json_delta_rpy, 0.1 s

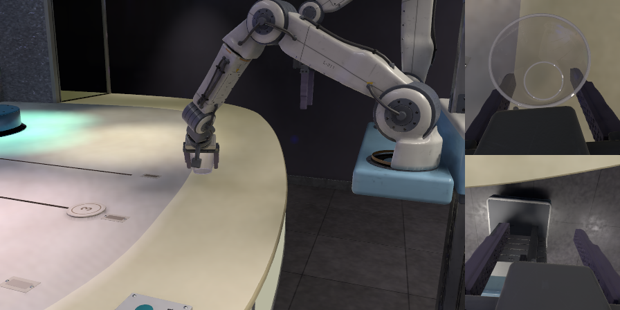R 534 -177 1193, 0 0 -100, 0 -100 0, 80. L 813 -66 1009, 25 -66 -70, -94 -35 -1, 68. Camera 319 1063 1359, 32 -91 -25, -94 -34 1

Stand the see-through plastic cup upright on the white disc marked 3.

{"left": {"position": {"x": 0.1, "y": 0.5, "z": 0.3}, "grip": 0.83}}
